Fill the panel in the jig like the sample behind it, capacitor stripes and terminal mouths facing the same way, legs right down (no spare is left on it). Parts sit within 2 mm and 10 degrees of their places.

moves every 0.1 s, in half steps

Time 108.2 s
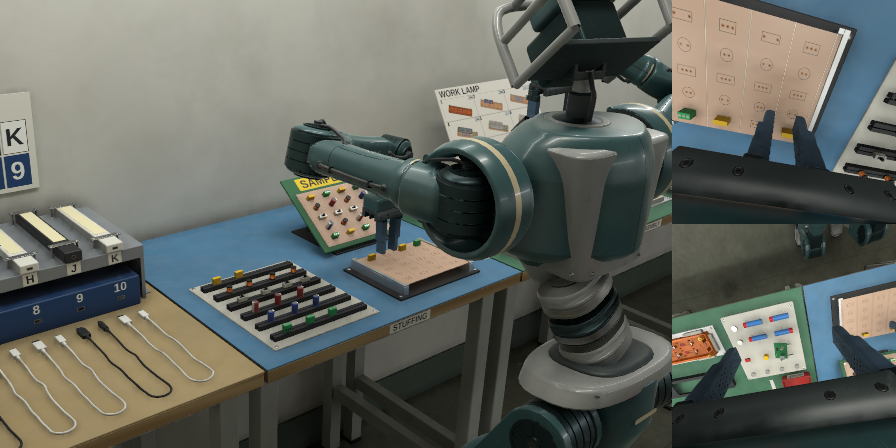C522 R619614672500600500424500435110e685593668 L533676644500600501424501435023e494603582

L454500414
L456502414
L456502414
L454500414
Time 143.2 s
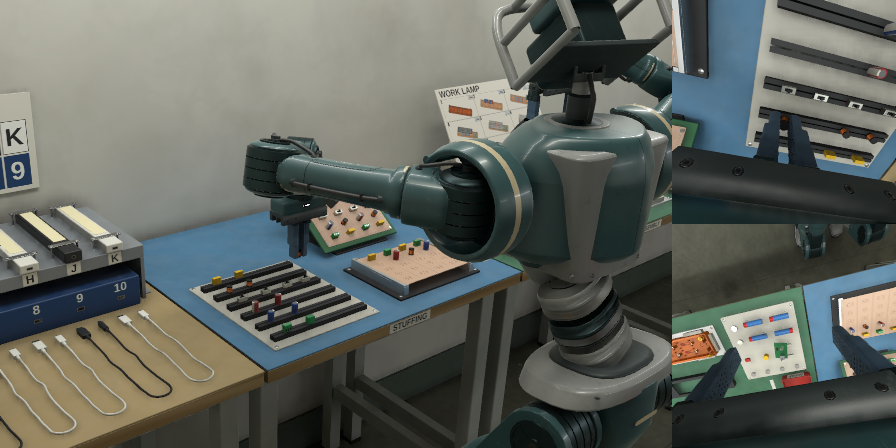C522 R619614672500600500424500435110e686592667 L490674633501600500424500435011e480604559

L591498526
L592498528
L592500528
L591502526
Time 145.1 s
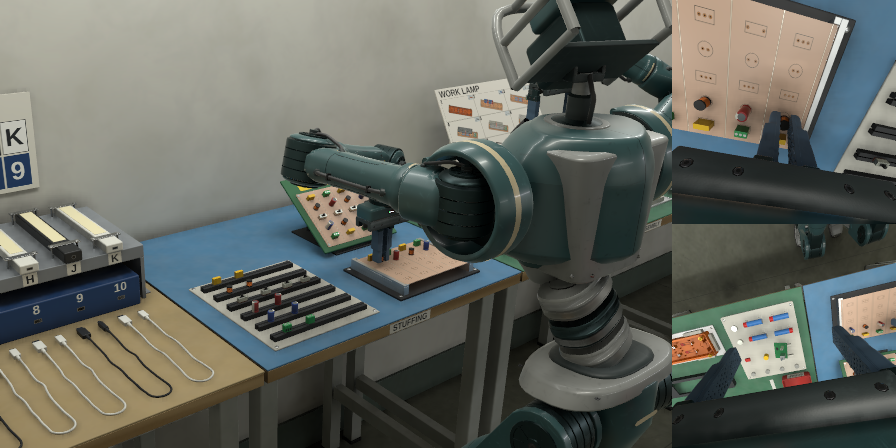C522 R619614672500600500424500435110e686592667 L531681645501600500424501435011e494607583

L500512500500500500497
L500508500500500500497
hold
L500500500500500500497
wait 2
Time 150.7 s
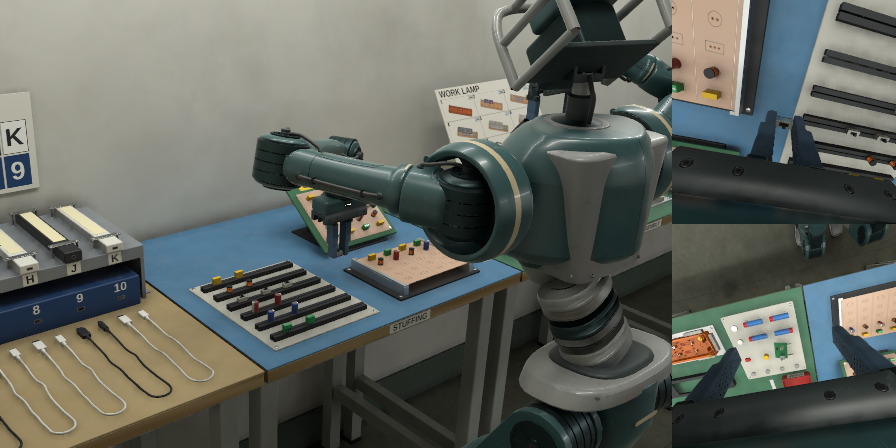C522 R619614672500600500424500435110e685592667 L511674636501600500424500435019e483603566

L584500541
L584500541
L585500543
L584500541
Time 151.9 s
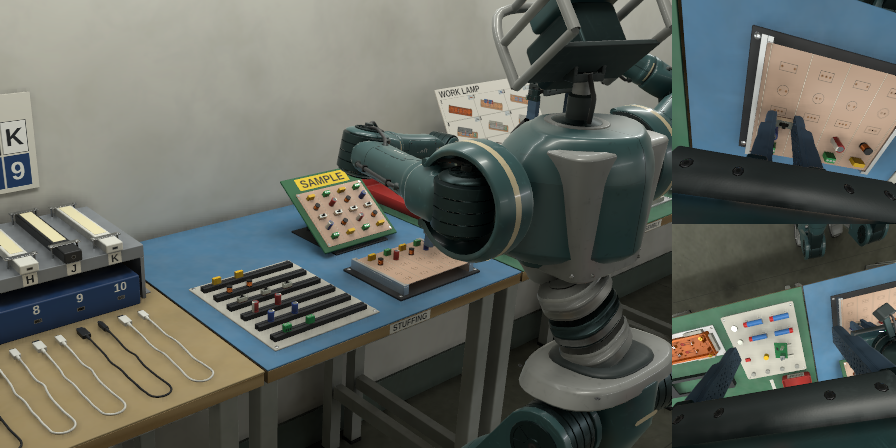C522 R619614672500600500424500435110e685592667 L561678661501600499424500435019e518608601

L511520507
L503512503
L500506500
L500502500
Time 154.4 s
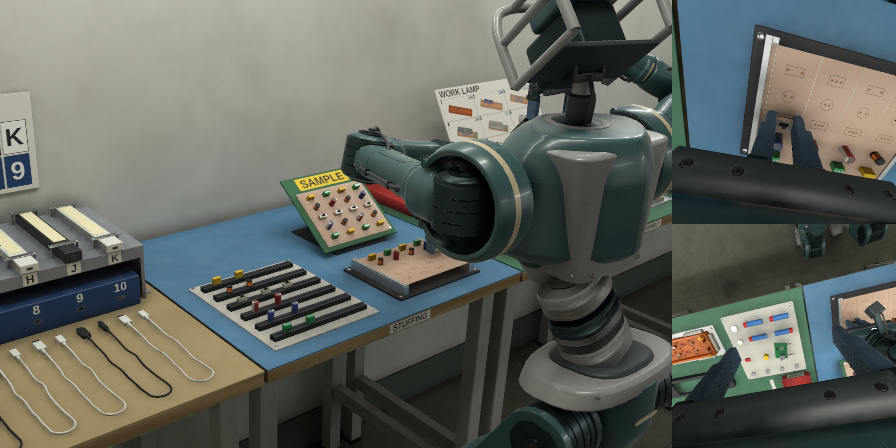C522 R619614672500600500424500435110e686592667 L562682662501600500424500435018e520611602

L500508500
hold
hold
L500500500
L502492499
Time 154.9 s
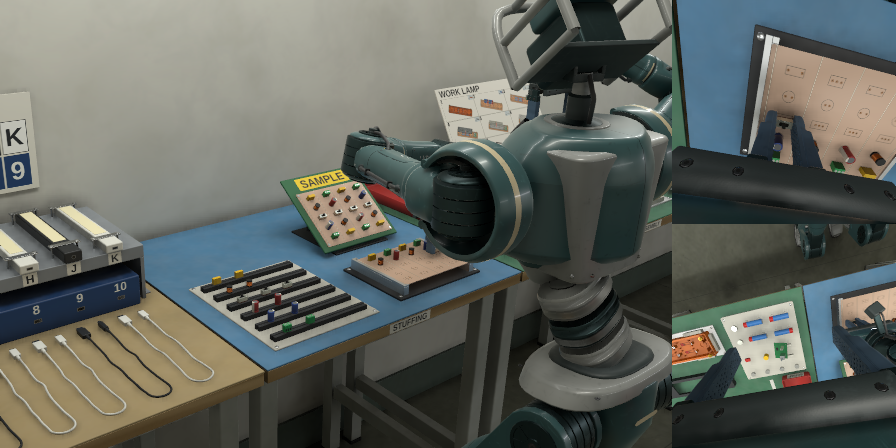C522 R619614672500600500424500435110e686592667 L562682662501600500424500435018e520611602

L502490499
hold
hold
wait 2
L498502501
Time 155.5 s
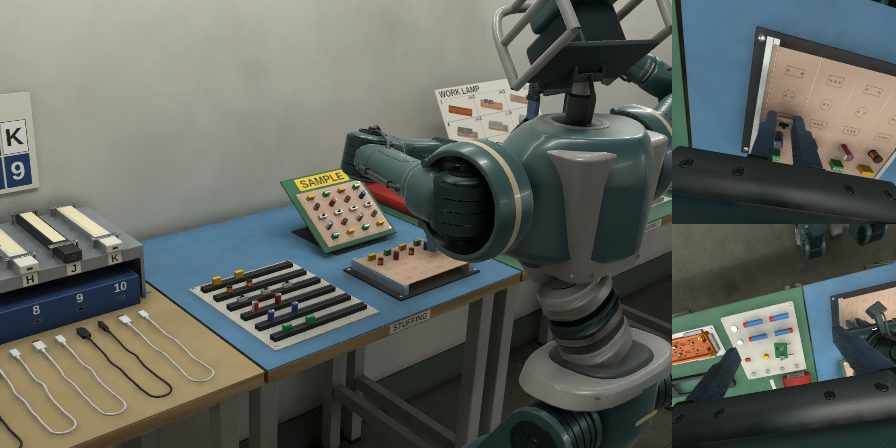C522 R619614672500600500424500435110e686592667 L562681662501600500424500435018e520610602

L498508501
L500512500
L500510500
L500508500
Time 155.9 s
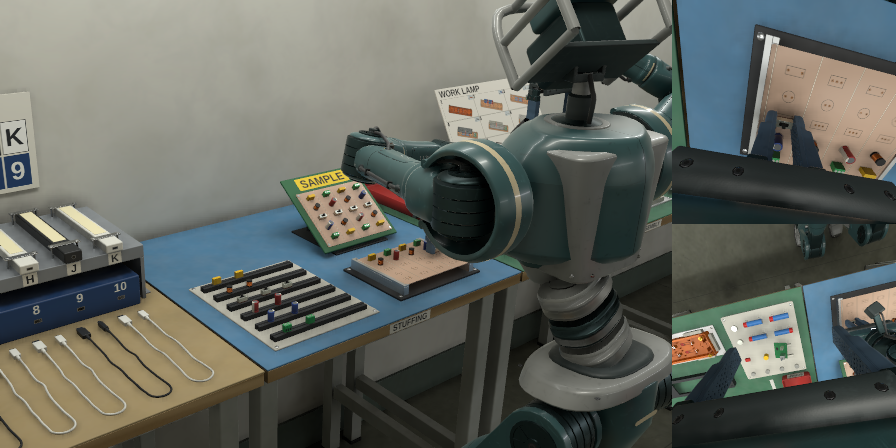C522 R619614672500600500424500435110e685592667 L562682662501600500424500435018e520611602

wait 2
L500500500
L502492499
L502490499
hold
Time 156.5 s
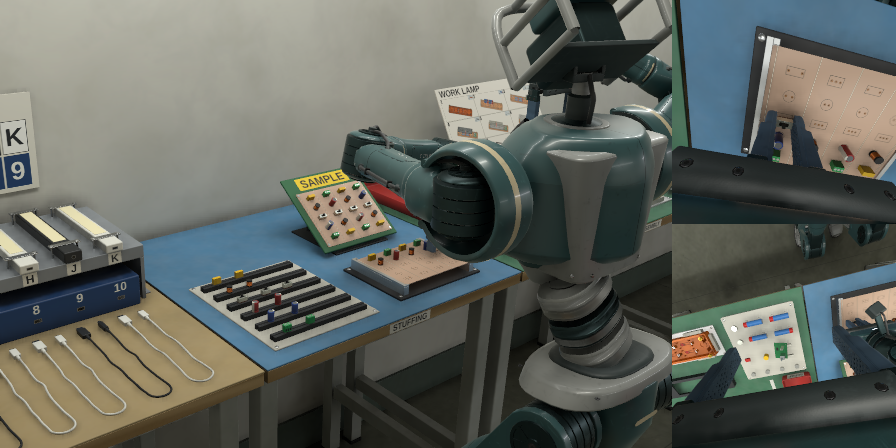C522 R619614672500600500424500435110e686592667 L562681662501600500424500435018e520610602

hold
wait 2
L498502501
L499508503
L501512502
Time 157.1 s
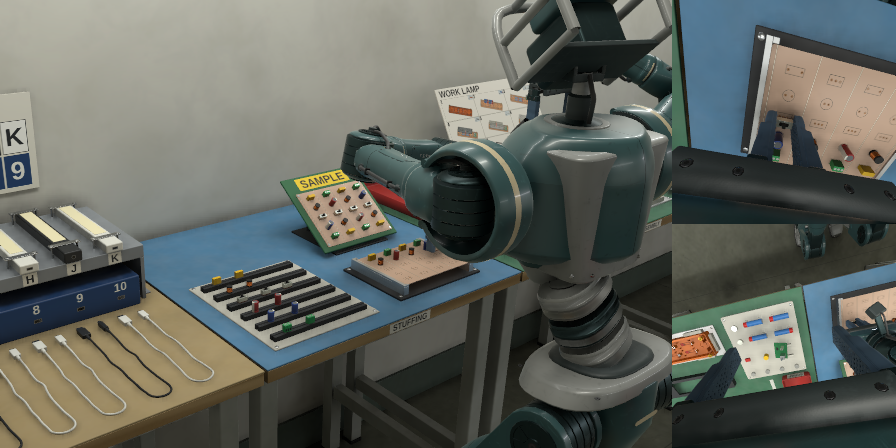C522 R619614672500600500424500435110e686592667 L562681662501600500424500435018e520610602

L502510499
L499508498
hold
hold
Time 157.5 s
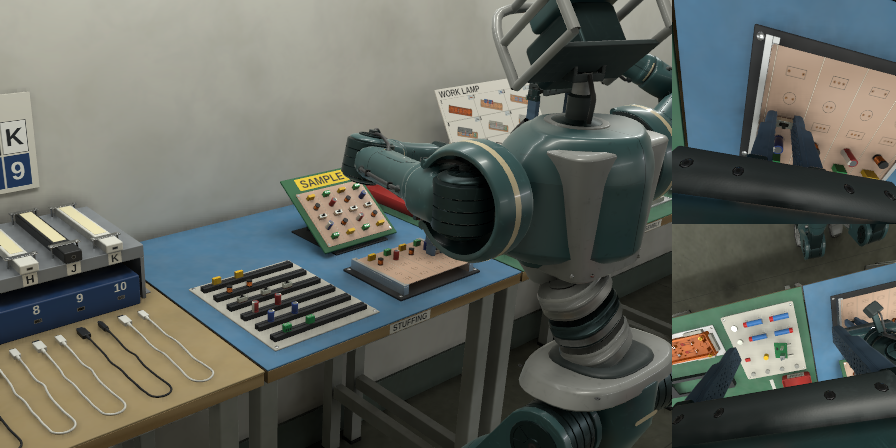C522 R619614672500600500424500435110e686592667 L562683662501600500424500435018e520611602

hold
L500500500500500500510
hold
hold
hold
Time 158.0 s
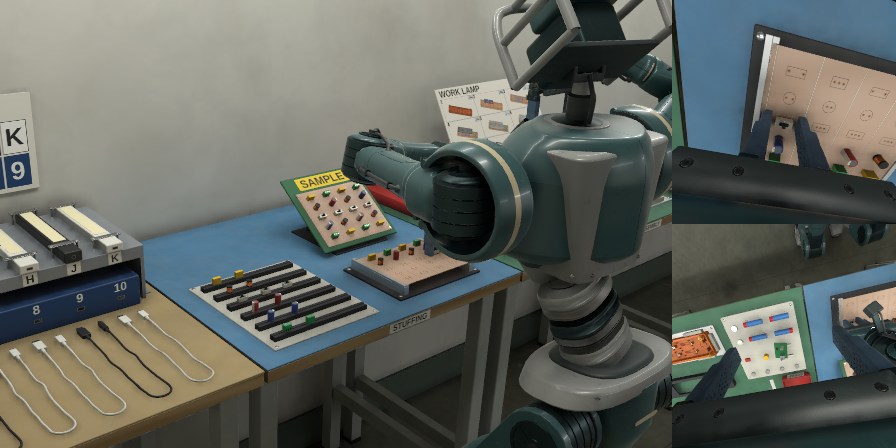C522 R619614672500600500424500435110e686592667 L562683662501600500424501435028e520611602

hold
hold
L500488500
L499478498
L495474498
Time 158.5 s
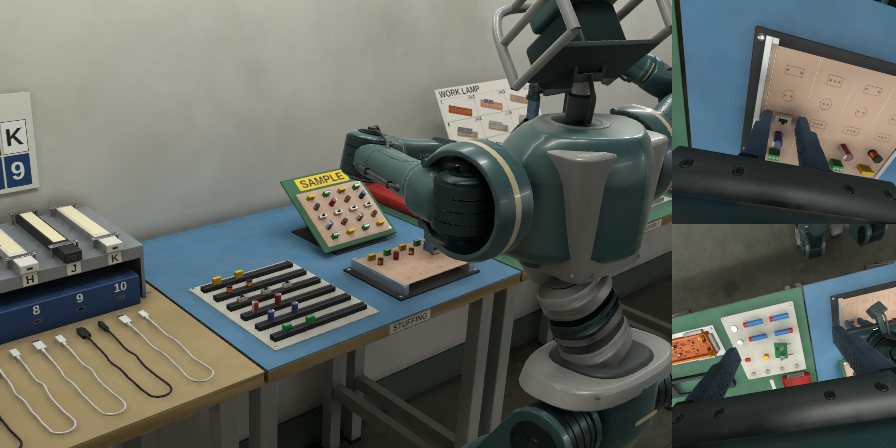C522 R619614672500600500424500435110e686592667 L562680661501600500424500435028e519610602

L487474494
L466480482
L443490471
L423494461
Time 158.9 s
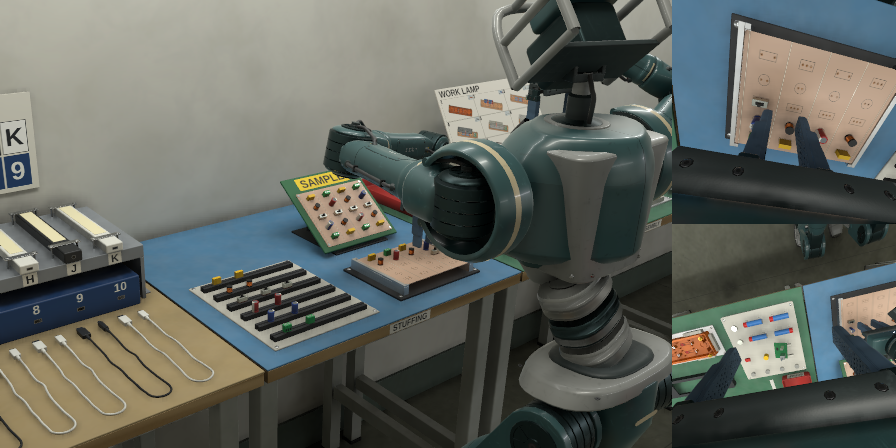C522 R619614672500600500424500435110e686592667 L552676657501600500424501435028e512607598

L410496453e426484445
L405500450e429484440
L407500450
L406500448
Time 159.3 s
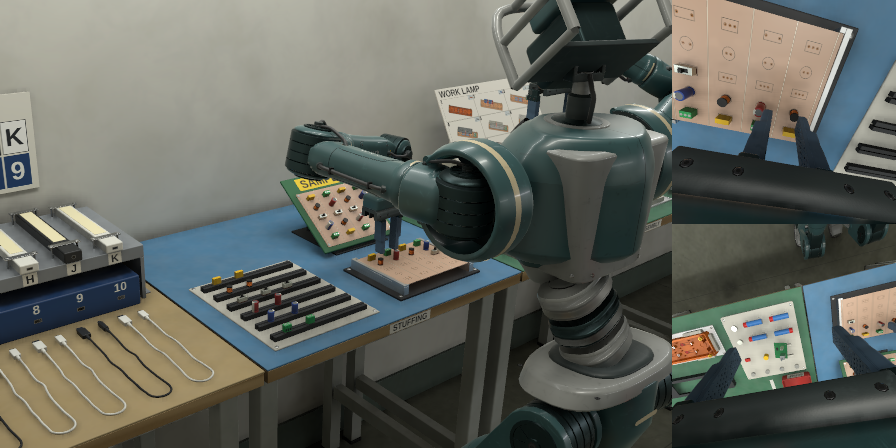C522 R619614672500600500424500435110e686592667 L532676645501600500424501435028e496604584

L404500448
L407500450
L407500450
L407500450
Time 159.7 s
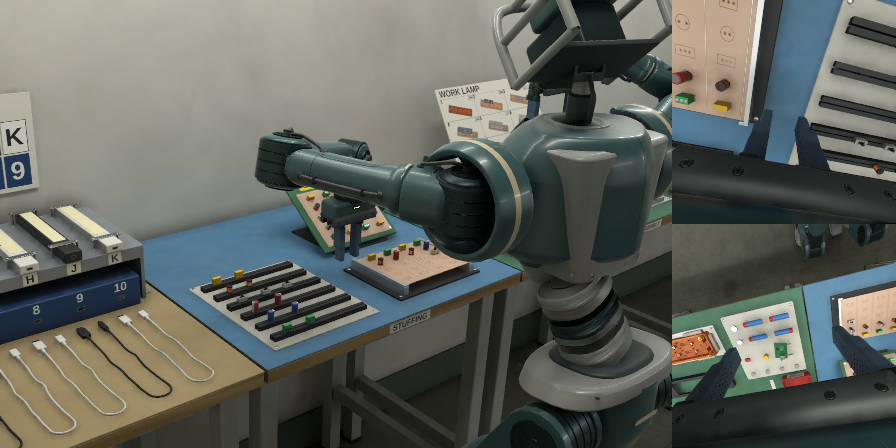C522 R619614672500600500424500435110e686592667 L510676634501600500424501435028e484604568

L407502450
L407504450
L409508451
L423514461
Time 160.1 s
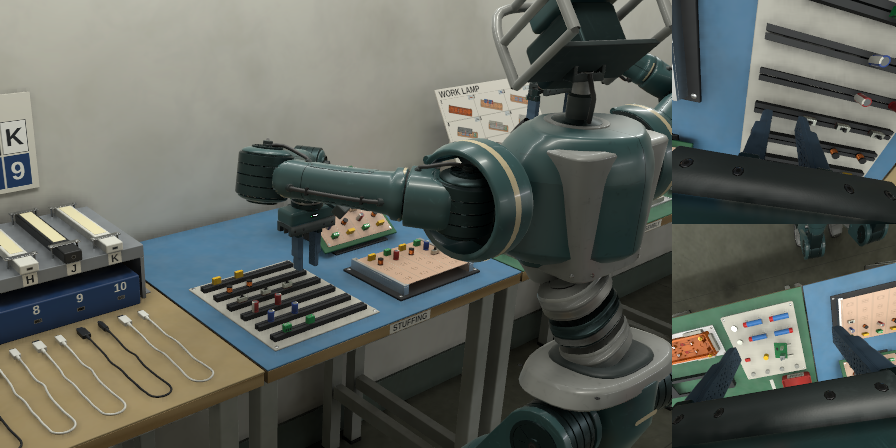C522 R619614672500600500424500435110e686592667 L490677623501600500424501435028e478604552

L441518470e492504471
Re499506503 L464518481e498500482
L482514491
L495508498
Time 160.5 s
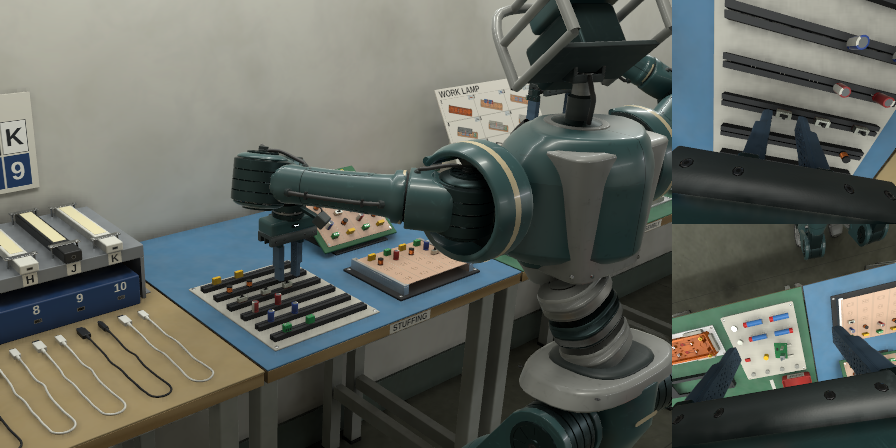C522 R619614672500600500424500435110e685593668 L483681619501600500424501435028e477605547

hold
L500500500
hold
L500502500
L500510500
L500520500
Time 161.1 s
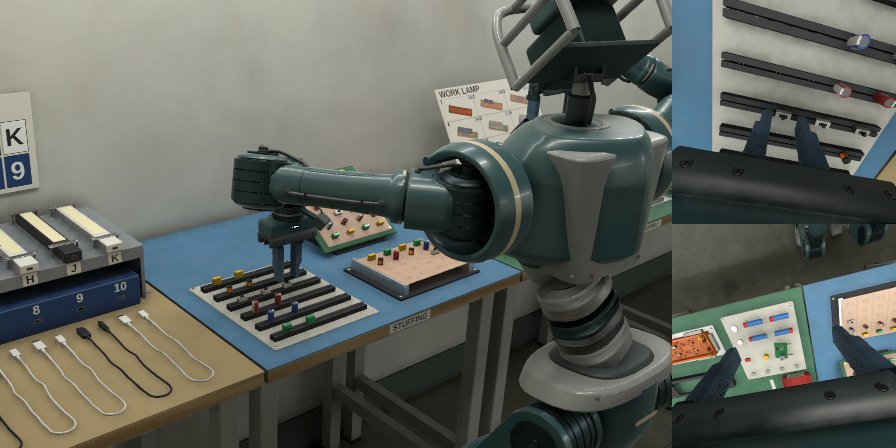C522 R619614672500600500424500435110e685593668 L483682619501600500424501435028e477606548

L501520502
L501516502500500500497
L500512500
hold
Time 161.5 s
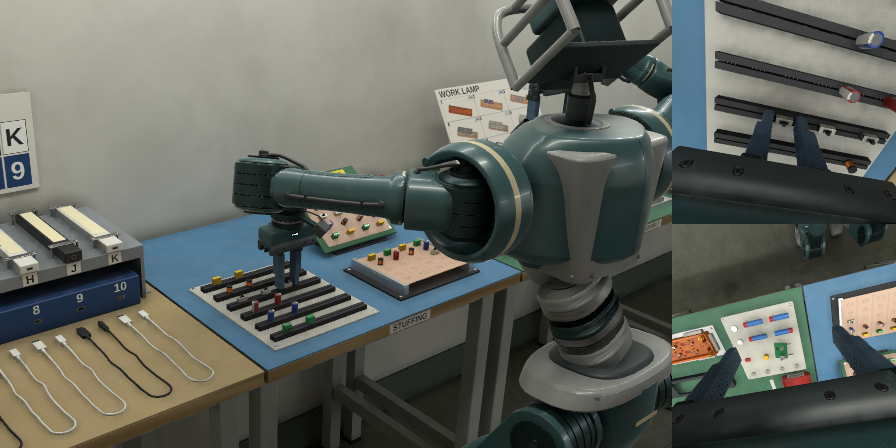C522 R619614672500600500424500435110e685593668 L483685619501600500424501435025e477607548

L500502500500500500497
hold
L500502500500500500497
hold
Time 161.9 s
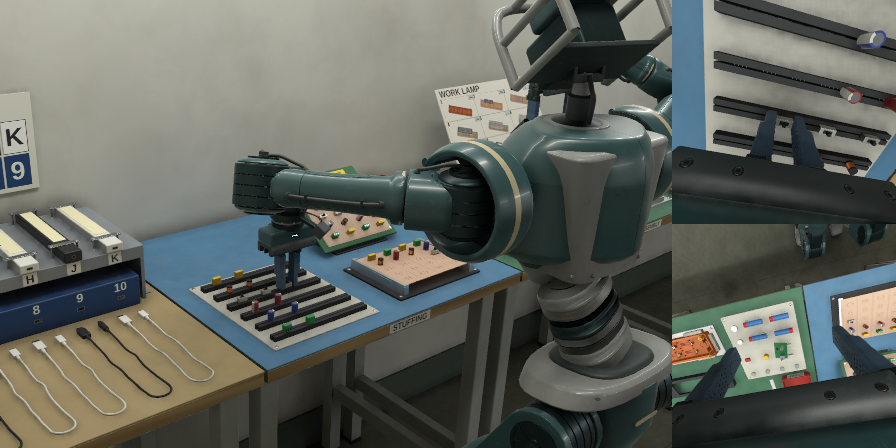C522 R619614672500600500424500435110e685593668 L483686619501600500424501435019e477608548

L500500500500500500497
hold
hold
L500490500
L502478499
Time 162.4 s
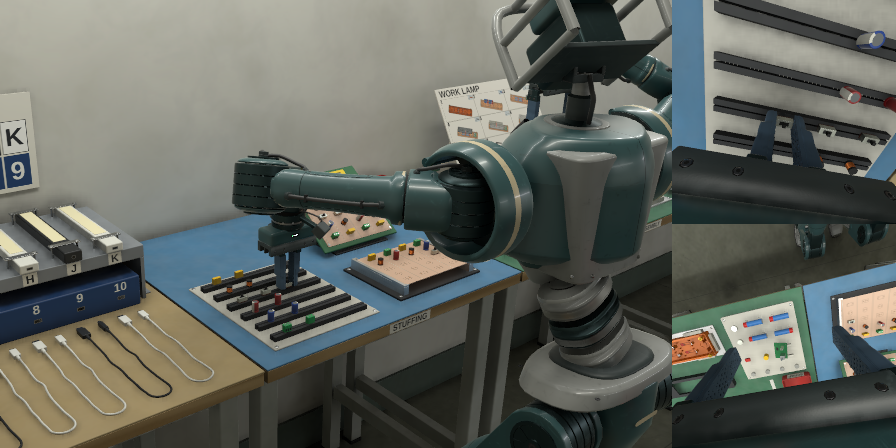C522 R619614672500600500424500435110e685593668 L483685619501600500424501435019e477607548

L505462502
L513452506
L534460518
L558476529
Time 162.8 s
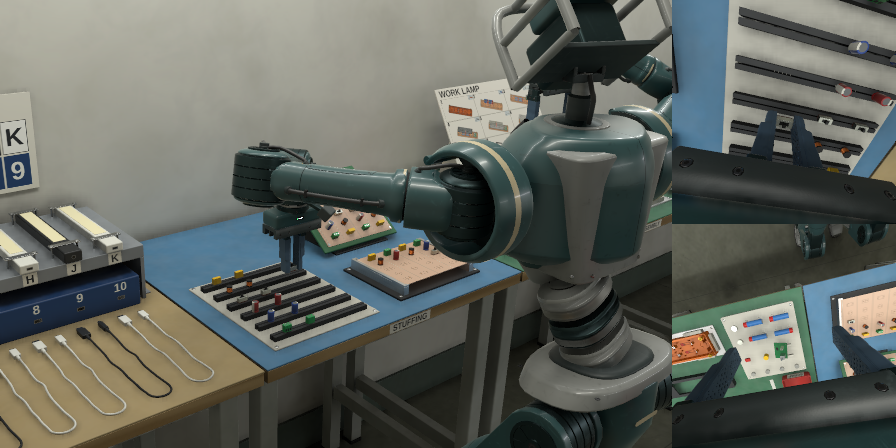C522 R619614672500600500424500435110e685593668 L487676621501600500424501435019e477604549

L574488536
L579494540
L584498541e523492562
Re502498499 L584500541e528494562
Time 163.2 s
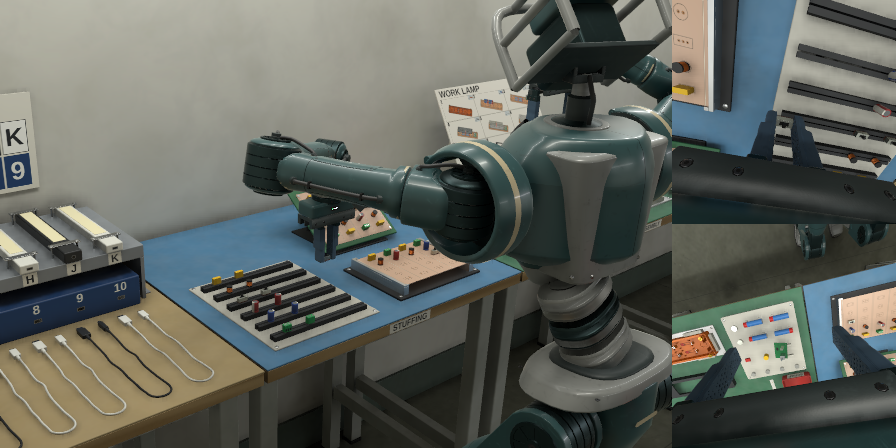C522 R619614672500600500424500435110e685593668 L504675630501600500424500435019e481602561

L582500542
L582500542
L584502541
L585500543
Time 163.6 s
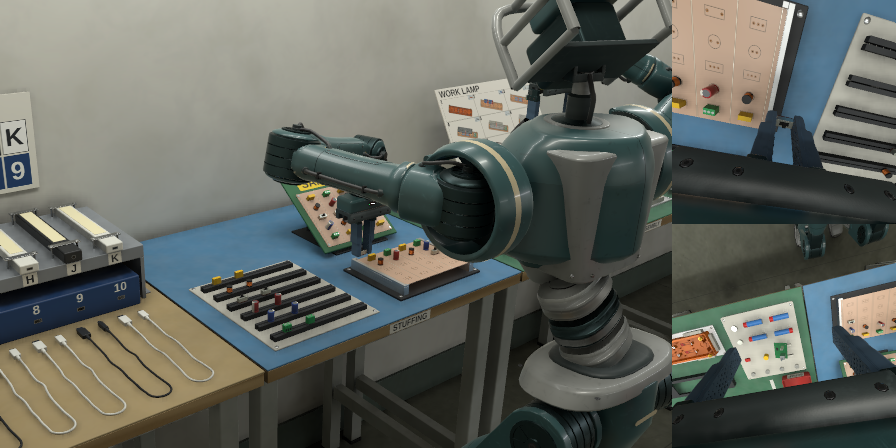C522 R619614672500600500424500435110e685593667 L523675639501600499424500435019e489603575

L585500543
L584500541
L584504541
L579508540
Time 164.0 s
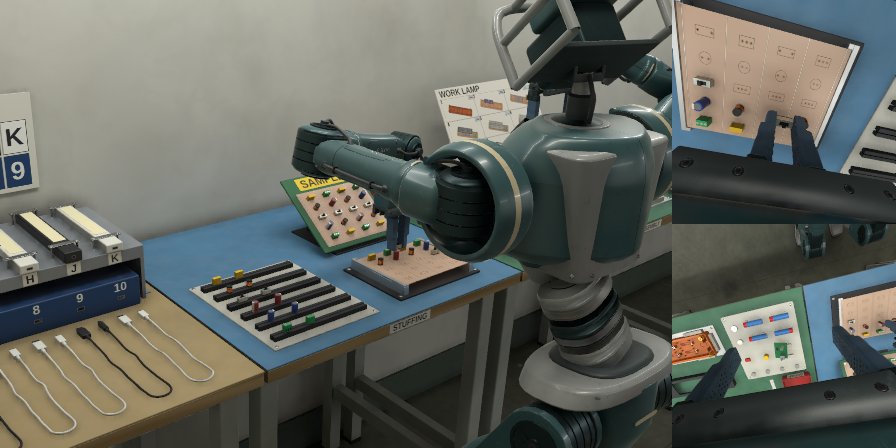C522 R619614672500600500424500435110e685593667 L542675649501600499424500435019e500604589

L566514532
L546520522
L525522512
L511520507
